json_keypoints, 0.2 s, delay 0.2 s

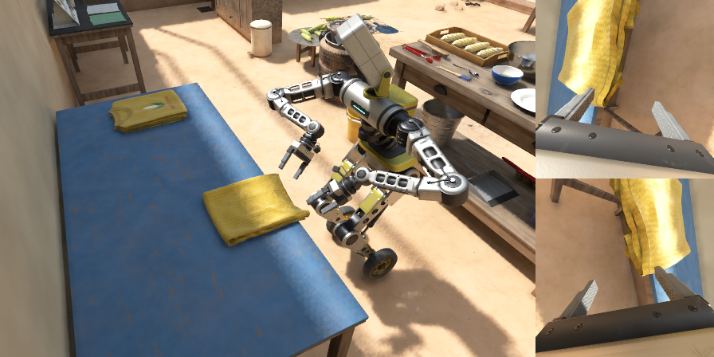R 422 -12 805, 72 26 -64, 66 0 75, 100. L 425 216 805, 72 -26 -64, -66 0 -75, 101. Base. Camera 1028 1026 1795, -33 -68 -65, -90 44 0
{"right": {"points": [335.3, -42.6, 881.8, 382.3, -11.4, 760.1, 461.9, -11.7, 849.8]}, "left": {"points": [337.8, 247.2, 881.4, 384.8, 215.7, 759.5, 464.7, 216.0, 850.1]}, "base": [0.0, 0.0, 0.000]}

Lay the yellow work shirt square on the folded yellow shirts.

{"right": {"points": [333.5, -23.7, 876.5, 389.2, 7.4, 758.5, 462.1, 7.1, 853.7]}, "left": {"points": [334.2, 250.7, 876.6, 389.6, 219.7, 758.2, 463.0, 219.5, 854.1]}}
